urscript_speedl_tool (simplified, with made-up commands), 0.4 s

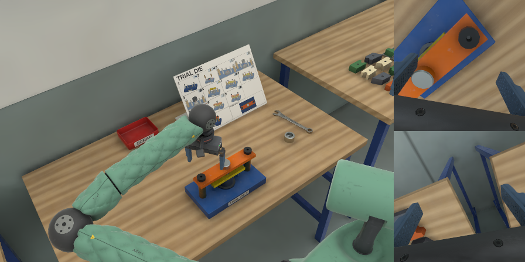R 762 907 1173, 0 100 0, -91 0 -42, 110. L -32 959 873, 0 100 0, -93 0 36, 110. Base. Camera 1147, -4 68 73, 100 7 0

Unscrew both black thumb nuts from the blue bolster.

right: speedl(in_tool([-0.001, -0.001, 0.001, 0.00, 0.00, 0.00]), a=5)
right: rq_move(0)
left: speedl(in_tool([0.041, 0.019, 0.011, 0.01, 0.00, 0.17]), a=5)
left: rq_move(143)
set_base([0.000, 0.000, 0.000])
